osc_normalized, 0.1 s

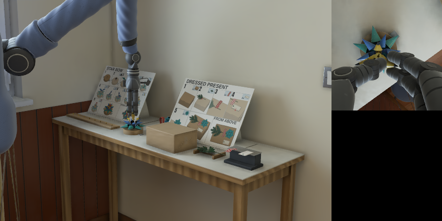R 272 -744 113, -5 2 -100, -98 19 5, 0, tips 0 -11 177, 15 10 178, -15 10 178. Base. Camera -2056 -443 645, 96 -19 -22, -19 -98 1

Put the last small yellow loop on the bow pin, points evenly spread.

[0.001, 0.003, -0.010, -0.001, -0.006, -0.007, 1.00, 0.000, 0.000, 0.000, 0.000, 0.000, 0.000, 0.000, 0.000, 0.000, 0.000, 0.000, 0.000]
